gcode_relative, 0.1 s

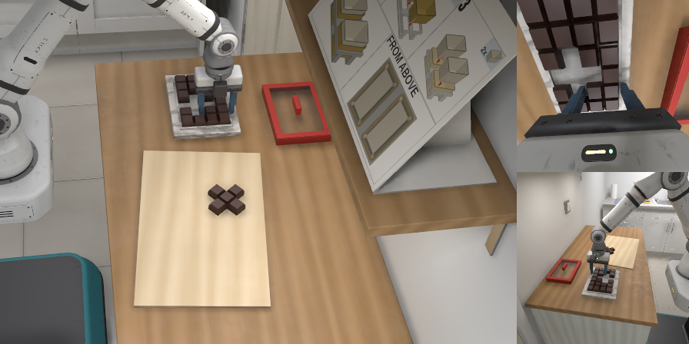R 575 107 894, 0 0 -100, 100 -1 0, 65. Base. Camera 294 -1388 2303, 18 66 -73, 98 -18 8

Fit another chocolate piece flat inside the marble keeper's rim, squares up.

G91 G1 X0.0 Y0.0 Z0.0 A0.0 B0.0 C0.0 S68.1
